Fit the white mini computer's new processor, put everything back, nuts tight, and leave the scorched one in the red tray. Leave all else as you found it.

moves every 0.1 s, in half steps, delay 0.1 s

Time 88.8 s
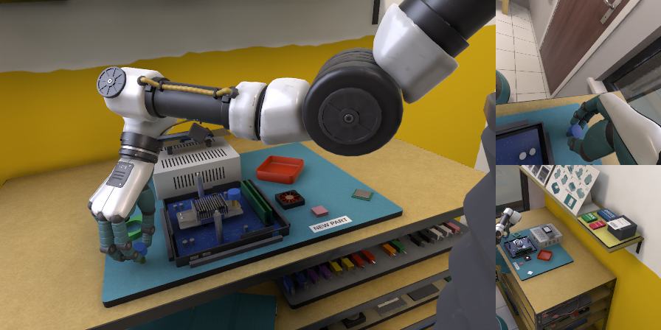C525 R451581344500600500457500410017t515531624i524562625m507563625r490543556l478542551e527524330

hold
hold
Rt501507498i499496499m500496498
Rt500501500i501500500m501500500
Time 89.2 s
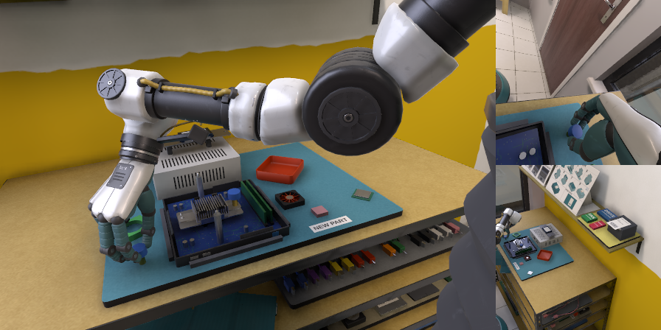C525 R451581344500600500457500410017t515530624i524562625m506563625r490543556l478542551e527523330

Rt500498500i500502500m501503500
Rt500496500i500504500m500505500
Rt500493500i500509500m500508500r500499502l500499501
Ri500508500m500506500r501497503l501498505
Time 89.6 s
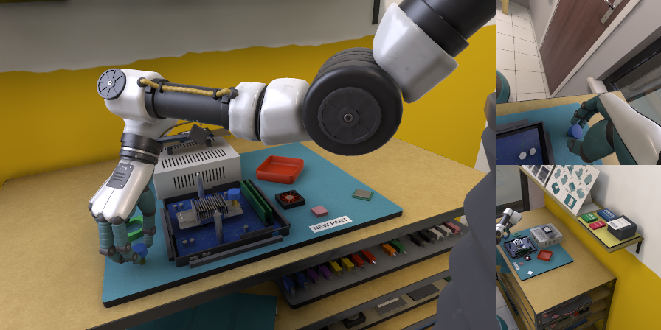C525 R451581344500600500457500410022t515528624i524564625m507566625r490543556l478542551e527523330

Rt500497500m500503500r500498506l500499503
Ri499501500l501498503
R501492497r500500503l501498503
R501486497r500500502
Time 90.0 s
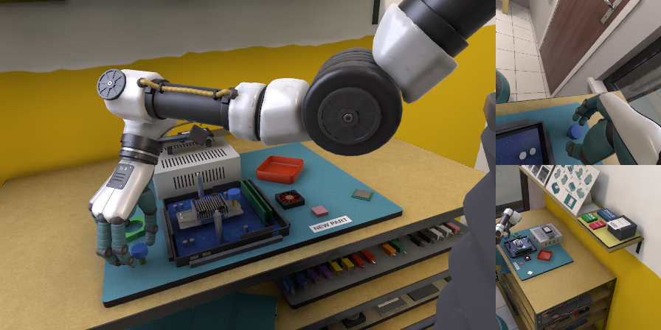C525 R451581344500600500457500410034t515522624i524572625m506572625r490540562l478540555e527524330

R502474499r500500502l500500502
R503462498r500500502
R502462499r500500502l500500501
R501478497r500500502l500500501
